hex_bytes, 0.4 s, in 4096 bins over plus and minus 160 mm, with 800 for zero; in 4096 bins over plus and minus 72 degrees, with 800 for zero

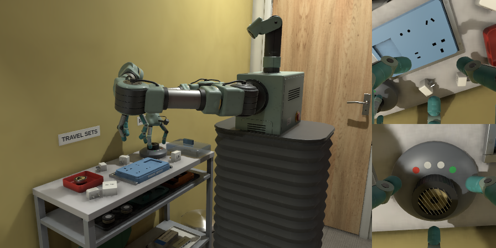R -158 406 1405, 0 100 0, -94 0 -35, 86, tips 0 -52 147, 44 25 147, -44 25 147. L -217 303 1153, -4 100 3, -48 0 -88, 62, tips 0 39 147, 34 -20 147, -34 -19 147. Base. Camera 472, 0 22 98, 100 0 0

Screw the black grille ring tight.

90E5FE5018008008005F48008008008008008008008008008008008008008008008F9800800800800800800800800800800800800
